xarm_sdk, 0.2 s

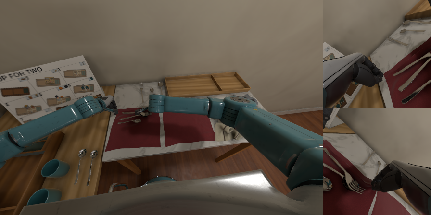R 521 -11 899, 12 0 -99, 99 0 12, 0, tips 12 42 125, 21 49 125, 5 52 126. L 529 215 903, 11 0 -99, -99 0 -11, 0, tips 14 -43 123, 22 -51 126, 4 -50 125. Base. Camera 127 -9 1402, 60 -8 -79, -13 -99 0
right.set_servo_cartesian([521.1, -11.2, 898.5, 173.4, 0.2, 90.1])
right.set_gripper_position(0)
right.move_thumb(12.1, 41.6, 124.9)
right.move_index(20.7, 49.4, 125.1)
right.move_middle(4.7, 51.9, 125.7)
left.set_servo_cartesian([529.3, 215.1, 902.9, -173.4, -0.2, -89.9])
left.set_gripper_position(0)
left.move_thumb(14.1, -43.0, 123.1)
left.move_index(22.3, -51.4, 126.0)
left.move_middle(4.1, -50.1, 124.5)
base.move(0.0, 0.0, 0.0)

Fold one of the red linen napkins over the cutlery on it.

right.set_servo_cartesian([515.9, -11.3, 902.7, 171.9, -0.1, 90.1])
right.move_thumb(18.2, 70.2, 111.8)
right.move_index(19.2, 32.4, 116.7)
right.move_middle(5.0, 42.3, 121.1)
left.set_servo_cartesian([523.8, 215.7, 906.8, -171.9, 0.2, -89.9])
left.move_thumb(14.1, -45.2, 122.6)
left.move_index(21.5, -49.5, 124.8)
left.move_middle(3.6, -50.4, 124.8)
base.move(-0.2, 0.1, 0.0)
